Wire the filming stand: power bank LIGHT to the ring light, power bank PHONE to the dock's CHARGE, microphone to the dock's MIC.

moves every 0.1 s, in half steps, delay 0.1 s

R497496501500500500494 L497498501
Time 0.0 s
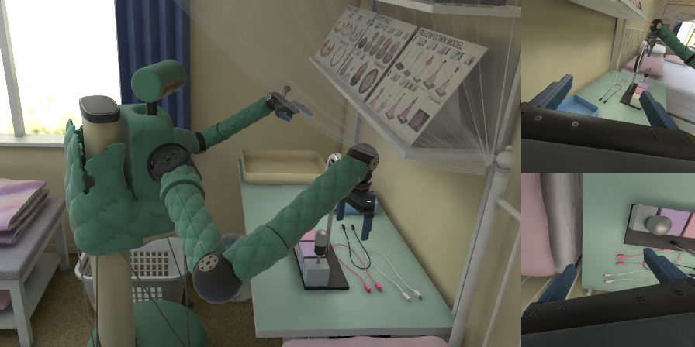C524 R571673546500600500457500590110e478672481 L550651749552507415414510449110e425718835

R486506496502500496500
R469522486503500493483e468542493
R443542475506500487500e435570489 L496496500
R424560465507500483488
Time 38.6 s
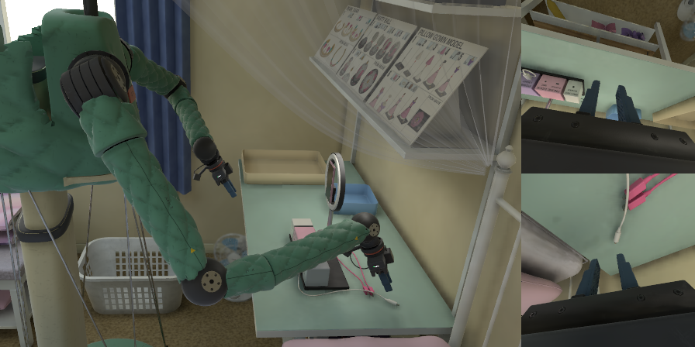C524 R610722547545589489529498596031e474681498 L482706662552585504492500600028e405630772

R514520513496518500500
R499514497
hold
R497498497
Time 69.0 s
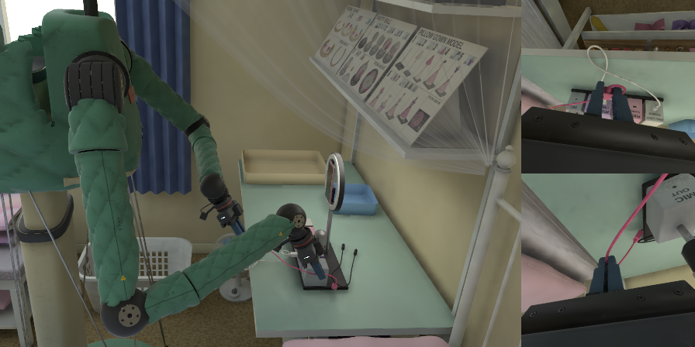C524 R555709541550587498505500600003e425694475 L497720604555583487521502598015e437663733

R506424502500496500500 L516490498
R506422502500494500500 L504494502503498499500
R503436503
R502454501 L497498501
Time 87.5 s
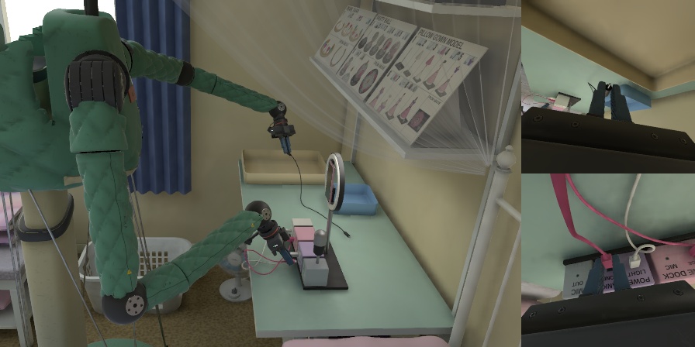C524 R535731587555583504493500600015e418704494 L541706780525582449590500544011e413613776

hold
hold
L497494497
R497498497 L498492495
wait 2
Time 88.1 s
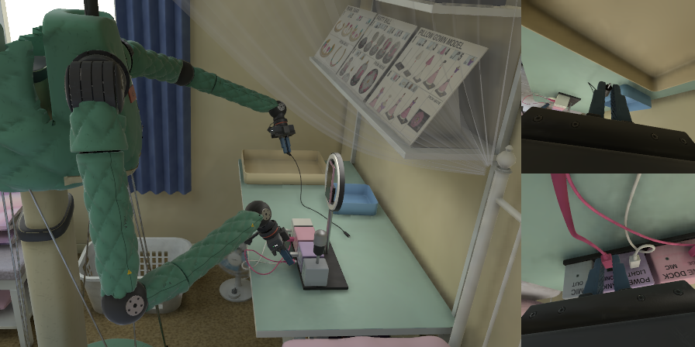C524 R534731587556583504493500600015e418704494 L541706780525582449590500544011e413613776

R499496497 L499496497
hold
R501498498
R503498497
R507498499
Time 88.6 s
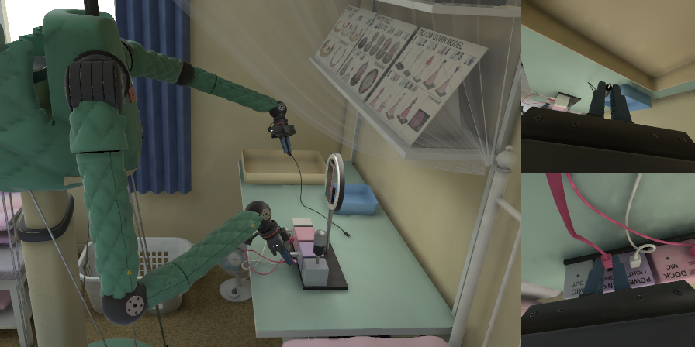C524 R535731587556583504493500600015e418704494 L541706780525582449590500544011e413613776

R510496498
R510496498
R510498498
R509498500
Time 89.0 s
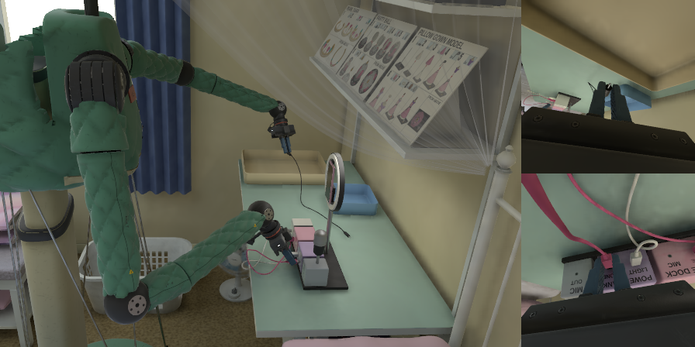C524 R537731587555583504493500600015e419704495 L541706780525582449590500544011e413613776

R511496500501498498500
R511498500
R513498499
R516498498
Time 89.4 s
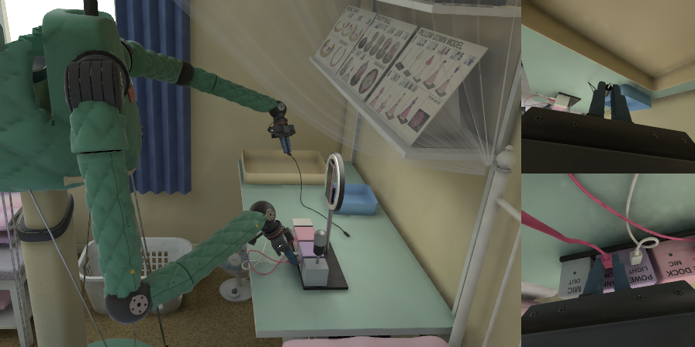C524 R538730587555583504492500600015e421703495 L541705780525582449590500544011e413613776

R518498499
R518498499
R507498499
R499498497501500498500
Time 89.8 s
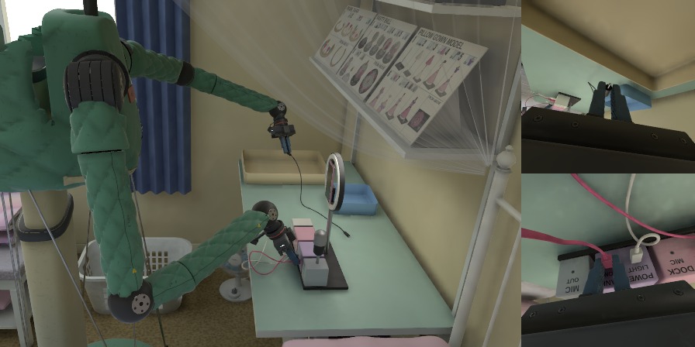C524 R539730587555583504492500600015e422703496 L541706780525582449590500544011e413613776

hold
hold
hold
hold
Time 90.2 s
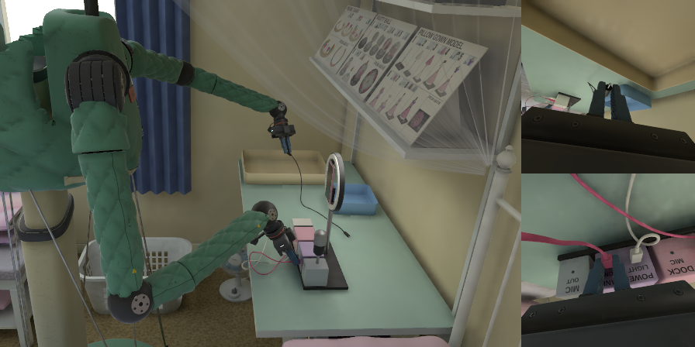C524 R539730587555583504492500600015e421703495 L541706780525582449590500544011e413613776

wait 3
R501498498500500500510
hold
R501498498501500498500
hold
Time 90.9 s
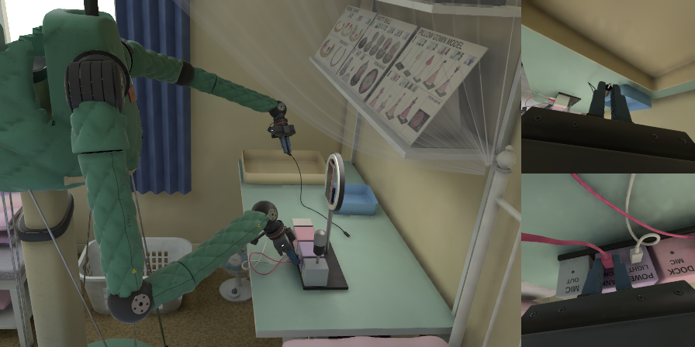C524 R540730587556583504492500600025e421703495 L541706780525582449590500544011e413613776

R494494498 L496496489500502500500
R488480497498498499500 L489496471500506504500
R478468499497494497500 L481498444500510509500
R469454511492488492500 L472500414498516514500
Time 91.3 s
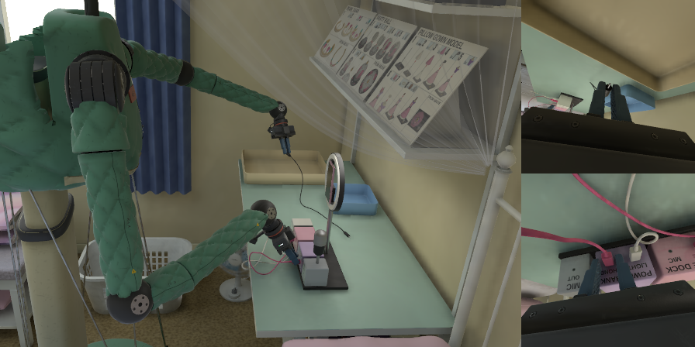C524 R538727588557582504490501600025e421703494 L539706775521583448591503541011e412613776

R459452528487482490500 L464502393498520519500e521502492
R457458560480474485500 L461504385498522521500e528502490
R457470584476466481500 L462502387498522519500e531506489
R458478597475462478500 L462504386498522521500e532512486
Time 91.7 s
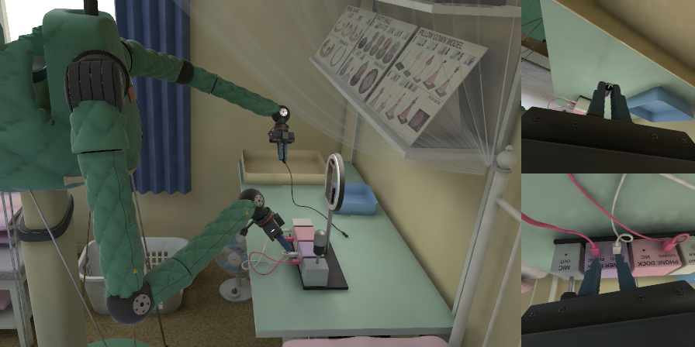C524 R530720598564577505474516595025e423703494 L532707753503584445595515528011e413612776

R458478602473462477500 L462502386498524521500e536512483
R456478605473462477500 L461502383498524521500e541514481
R455476605473460477500 L461500385498522521500e542514479
R454478602473460477500 L461502385498522521500e545518476
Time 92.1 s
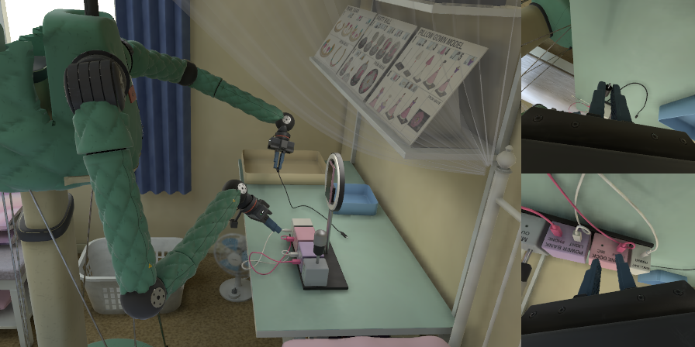C524 R522716617573568508457536582025e429703499 L526708733484582445595527514011e417613775

R455478603473460477500 L462500386498522519500e549520473
R455478603475460478500 L462502387498522519500e550522471
R454476606475460478500 L462500386496522520500e554522467
R455478605473460477500 L462500387498522521500
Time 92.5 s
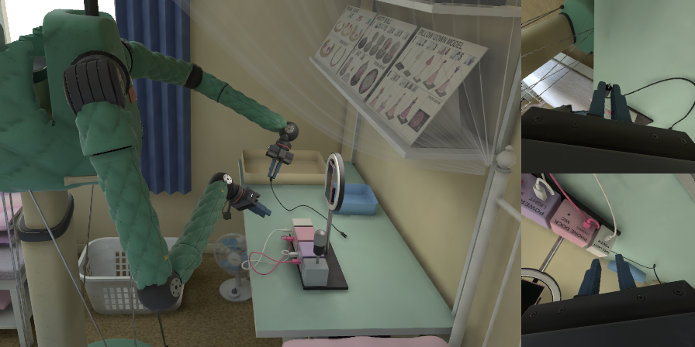C524 R512711641580557519443561556025e439702510 L517709707463577448591542497011e426616770

R454478606473460477500e555488563 L464500388498524521500
R453480604475462478500e556488561 L463500390498522519500
R455480598476464481500 L465500395498520519500
R464482578479470484500 L469498415498516514500
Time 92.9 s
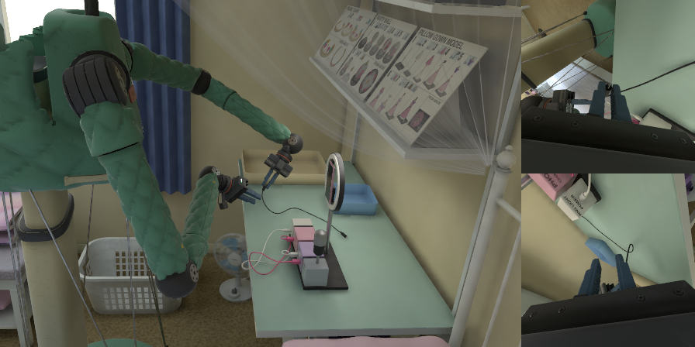C524 R503708663582549530443578527025e449700522 L510710685445570454583554483011e436621763

R473486556486478487500 L479498438498512510500
R486492527494488493500 L489496469500506504500
hold
hold
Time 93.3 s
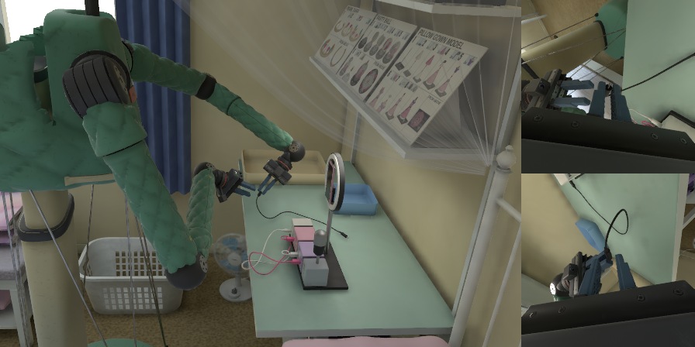C524 R499706671581547535446582516025e453699526 L508710677440567457579557478011e440623759

L498498499
hold
hold
L499498497
L499500497
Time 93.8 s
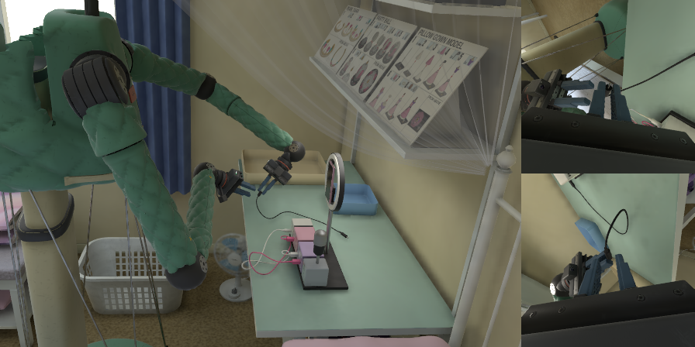C524 R500706670581547536445582516025e453699526 L508710677440567457579557478011e440623759

Le512500492
hold
hold
R515508500
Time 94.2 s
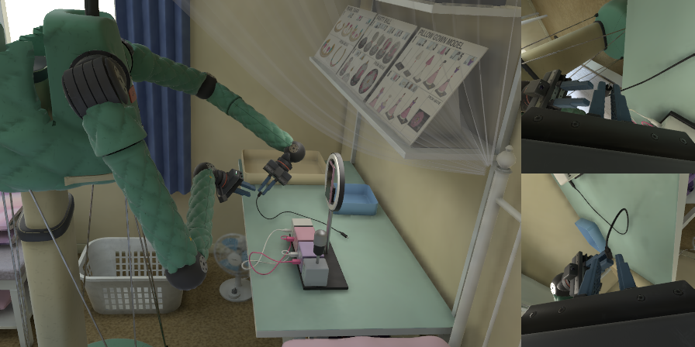C524 R500706670581547536445582516025e453699526 L508711677440567457579557478011e441622759

R533518505 L498496499
R540522509e523488512
R533518510
R522512505
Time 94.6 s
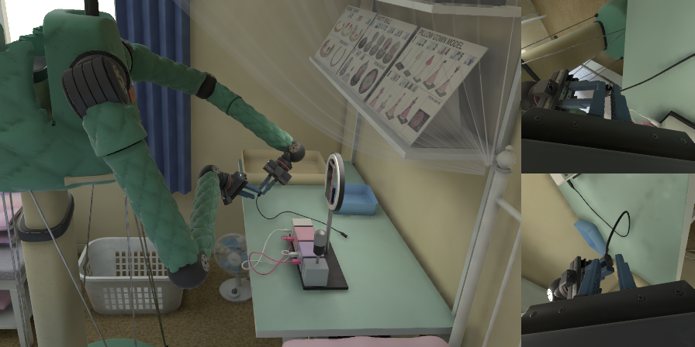C524 R506710672581547535446582516025e455698527 L508711678440567457579557478011e441622759

R510506502
L497496497
hold
R498496499500500500475
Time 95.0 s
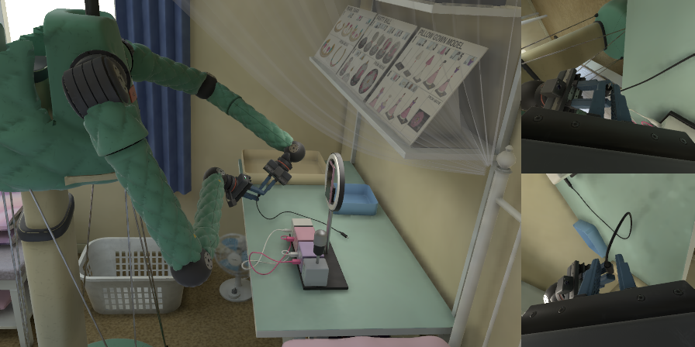C524 R508712673581547536446582516025e456697528 L508711677440567457579557478011e441622759

hold
hold
hold
hold
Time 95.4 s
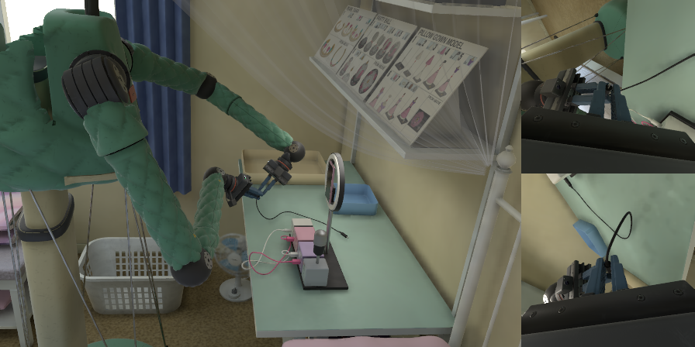C524 R508712673581547535445582516011e456697528 L508711678440567457579557478011e441622759

hold
L499496497500500500512
hold
hold
hold
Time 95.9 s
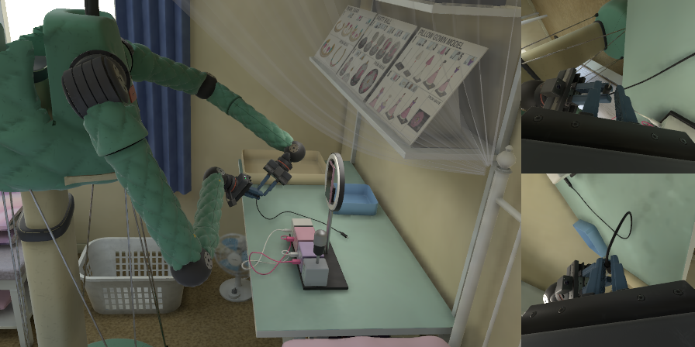C524 R508712673581547535445582516011e456697528 L508711677439567457579557478023e441622759

L503492499
L512480503502496496500
L537474501503490493500
L565480491504482486500
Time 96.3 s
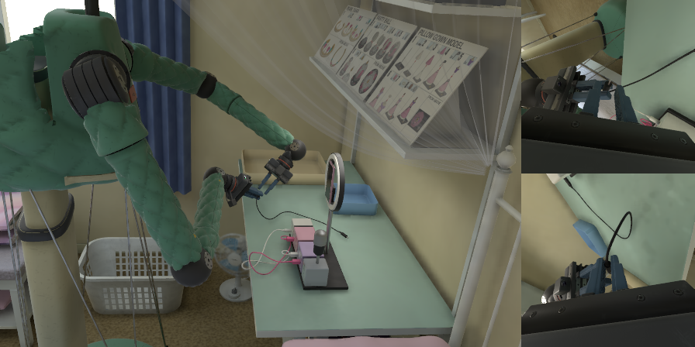C524 R508712673581547535445582516011e456697528 L511708678442569456581556481023e441621760

R498498488503504503500 L592496474506474481503e533506475
R501500472508510508500 L610516463506466476500e541512466
R504502451516522513500 L623528453507462473500e547520457
R505504433523532517500 L627532453508462471500e549526452
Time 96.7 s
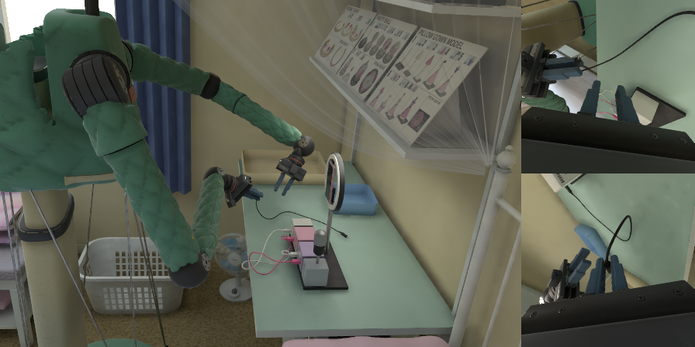C524 R509712670581549533443580521011e454698527 L530710673460577449589545498026e445622756

R506504422526538520500 L626530452508462471500e551526448
R505502419527540523500 L625530454508462471500e550526445
R505504417529542524500 L629530454508462471503e553528438
R505506419527540523500 L626530456507462473500e552528435
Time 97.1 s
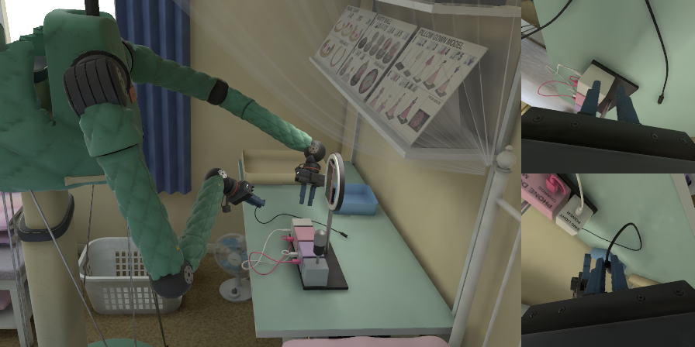C524 R510714652579557520442561554011e440704520 L559717663493585448593525527029e456627745

R505506419527540523500 L626530456508462471500e554526430
R505506419527540523500 L626532456508462471500e555524424
R505506419527542523500 L613526462509466474500
R504506421527540523500 L589518471507472479500
